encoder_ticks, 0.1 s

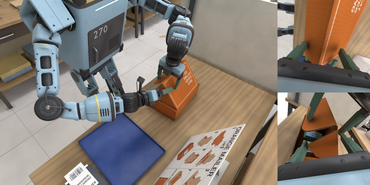R joints 50 41 -65 101 114 -22 71, 452 -30 927, 27 92 -27, 76 -3 65, 92. L joints 86 11 -80 85 77 -97 -22, 454 9 961, -8 0 -100, 100 -6 -8, 90. Torso joints 496. Base. Camera 720 -615 1582, -40 56 -73, 82 58 0
2620,2518,1303,3198,3343,1796,2852,92,3029,2179,1143,3012,2927,947,1794,90,496,0,0,2048

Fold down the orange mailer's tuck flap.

2598,2561,1331,3230,3362,1786,2840,92,3029,2178,1142,3012,2926,947,1795,90,496,0,0,2048
